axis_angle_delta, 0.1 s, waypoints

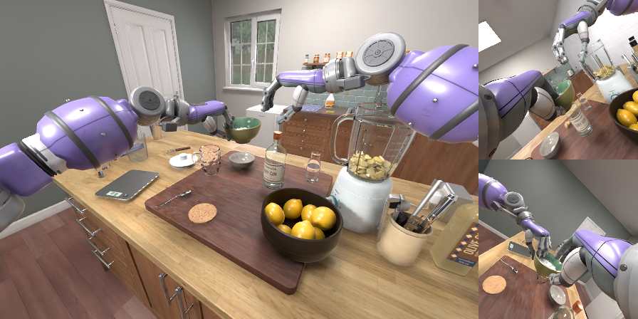R 634 -66 379, 32 42 -85, 47 71 53, 35, tips 15 22 124, 21 71 125, 4 72 125, -12 72 122. L 666 47 311, 35 -49 -80, -46 65 -60, 0, tips 16 -37 124, 22 -51 126, 4 -50 125, -12 -57 121. Head 2 26. Camera 160 3 478, 90 3 -44, 4 -100 0

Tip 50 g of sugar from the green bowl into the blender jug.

right position: -0.3 0.1 0.1; rotation: 0.13 0.99 -0.09 0.8; gripper: 3.5; thumb: 0.0 0.0 0.0; index: 0.0 0.0 0.0; middle: 0.0 0.0 0.0
left position: 0.0 0.0 0.1; rotation: 0.25 0.36 -0.90 0.4; thumb: 0.4 -3.6 -1.9; index: -0.3 2.2 -1.1; middle: 0.0 0.9 -0.6; ring: 0.0 0.2 -0.1
head: -0.1 0.0
